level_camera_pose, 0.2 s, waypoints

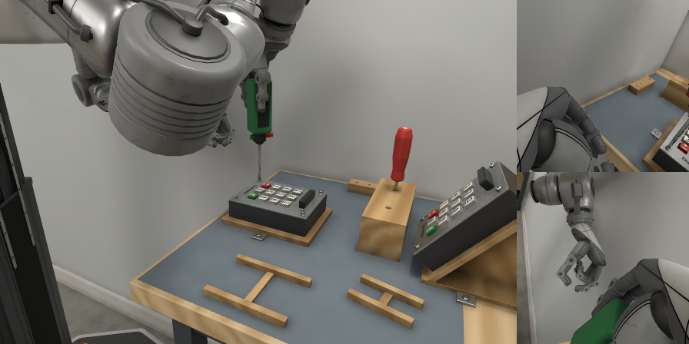R -5 125 709, 0 100 0, -33 0 94, 36, tips 14 23 134, 26 74 135, 7 76 135, -11 76 131. L -94 251 816, 32 69 -65, -85 -9 -51, 3, tips 17 -36 122, 18 -65 124, 7 -47 81, -11 -44 71. Base. Camera 1230, 0 36 93, 100 -1 0
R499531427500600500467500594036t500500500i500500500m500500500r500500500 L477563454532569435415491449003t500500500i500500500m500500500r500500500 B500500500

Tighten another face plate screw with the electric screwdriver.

R499531427500600500459500591021t501544483i496477492m500487496r500494499 L476563454532569435415491449004t500501500r500500501
